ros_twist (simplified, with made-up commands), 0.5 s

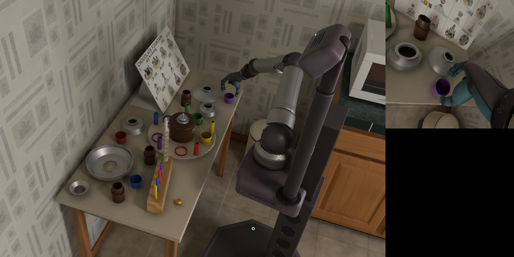R 440 -523 64, 0 0 -100, 98 -18 0, 64, tips 15 8 125, 24 86 126, 6 87 125, -10 40 66, -21 39 59. Base. Camera -116 1192 1398, 30 -68 -67, -89 -46 7

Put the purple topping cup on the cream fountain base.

twist: {linear: {x: 0.000, y: 0.002, z: -0.049}, angular: {x: 0.00, y: 0.00, z: 0.00}}
gripper: {position: 0.064}
thumb: {thumb_x: 0.000, thumb_y: 0.000, thumb_z: 0.000}
index: {index_x: 0.000, index_y: 0.000, index_z: 0.000}
middle: {middle_x: 0.000, middle_y: 0.000, middle_z: 0.000}
ring: {ring_x: 0.000, ring_y: 0.000, ring_z: 0.000}
little: {little_x: 0.000, little_y: 0.000, little_z: 0.000}
cmd_vel: {linear: {x: 0.000, y: 0.000}, angular: {z: 0.000}}
